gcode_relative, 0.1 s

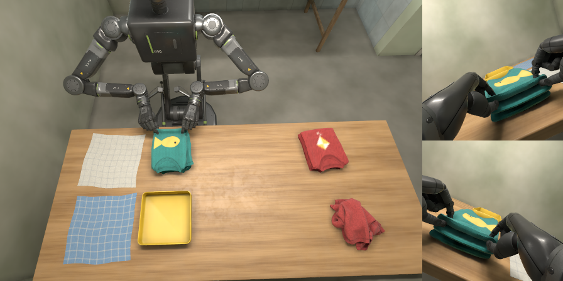R 415 -64 59, 58 35 -74, 79 1 62, 0, tips 16 37 123, 16 57 124, 6 45 62, -10 43 56, -22 42 51. L 414 66 59, 58 -33 -74, -79 0 -61, 0, tips 14 -37 124, 16 -59 125, 6 -44 66, -10 -42 59, -22 -41 53. Base. Camera 945 203 1074, -42 0 -91, 2 100 -1

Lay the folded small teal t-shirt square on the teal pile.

T1 G91 G1 X0.0 Y0.0 Z0.0 A0.0 B0.0 C0.0 S0.1
T1 M100 (thumb) -0.5 -4.0 1.0
T1 M100 (index) -1.0 4.1 1.1
T1 M100 (middle) 0.0 -0.5 3.7
T1 M100 (ring) 0.0 -1.1 2.7
T1 M100 (little) 0.0 -0.1 2.1
T2 G91 G1 X0.0 Y0.0 Z0.0 A0.0 B0.0 C0.0 S5.3
T2 M100 (thumb) 0.2 0.9 0.0
T2 M100 (middle) 0.0 0.2 -1.2
T2 M100 (little) 0.1 -0.2 1.0
